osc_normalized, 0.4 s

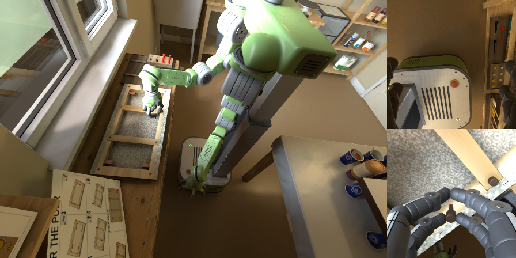R 418 52 880, 0 -1 -100, -66 -75 1, 0, tips 19 -7 146, 18 6 145, -18 12 147, -18 -14 146. L 148 349 572, 0 0 -100, 99 -11 0, 126, tips 18 74 147, 18 -74 147, -18 -74 147, -18 74 147. Base. Camera 276 654 1636, -9 -57 -82, -99 -5 14

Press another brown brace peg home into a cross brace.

[-0.145, 0.562, -0.021, -0.005, -0.009, -0.050, 1.00, 0.000, 0.000, 0.000, 0.000, 0.000, 0.000, 0.000, 0.000, 0.000, 0.000, 0.000, 0.000, 0.000, 0.000, 0.000, 0.000, 0.000, 0.000, -1.00, 0.000, 0.000, 0.000, 0.000, 0.000, 0.000, 0.000, 0.000, 0.000, 0.000, 0.000, 0.000, 0.000, 0.000, 0.000]
